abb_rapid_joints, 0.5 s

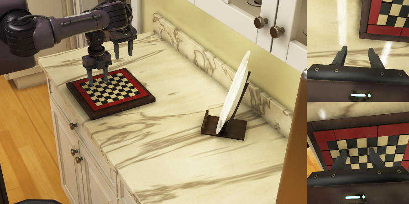R joints 92 2 -114 90 -66 2 -92, 413 43 43, 0 0 -100, 100 0 0, 56. L joints 102 16 -128 72 -60 21 -122, 578 139 79, 0 0 -100, -100 0 0, 53. Torso joints 857. Base. Camera -223 -1596 1096, 40 73 -55, 88 -48 0
T_ROB_R: MoveAbsJ [92.5,2.2,-113.9,90.3,-66.0,2.1,-91.8], vmax, fine, tool0;
T_ROB_R: g_MoveTo 55.9;
T_ROB_L: MoveAbsJ [102.0,16.5,-127.8,72.3,-59.9,20.8,-122.4], vmax, fine, tool0;
T_ROB_L: g_MoveTo 53.0;
Set_torso [857.0];
Set_base [0.0,0.0,0.0];

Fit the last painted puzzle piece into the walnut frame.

T_ROB_R: MoveAbsJ [96.5,6.6,-112.5,96.1,-67.5,3.9,-90.9], vmax, fine, tool0;
T_ROB_R: g_MoveTo 52.2;
T_ROB_L: MoveAbsJ [102.8,21.8,-124.9,74.0,-63.8,19.3,-126.4], vmax, fine, tool0;
T_ROB_L: g_MoveTo 60.0;
Set_torso [860.3];
Set_base [0.0,-0.1,0.0];
